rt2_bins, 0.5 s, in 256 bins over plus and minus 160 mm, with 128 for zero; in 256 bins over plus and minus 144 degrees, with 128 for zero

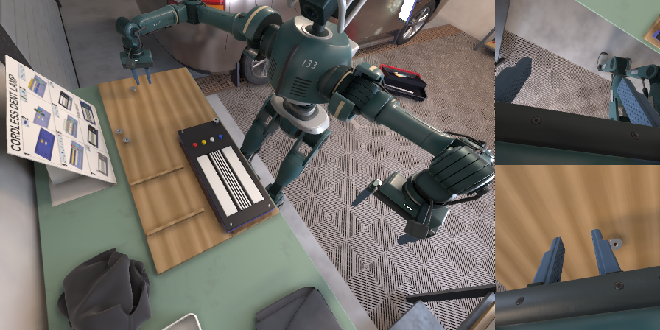R 427 -492 922, 0 1 -100, 91 -42 -1, 36. L 352 479 1101, 0 0 -100, 0 -100 0, 110. Base. Camera 748 365 1564, -47 -34 -82, -71 69 12

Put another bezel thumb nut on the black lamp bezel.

0 148 75 109 128 128 148 172 128 128 128 128 128 128 0 128 128 128
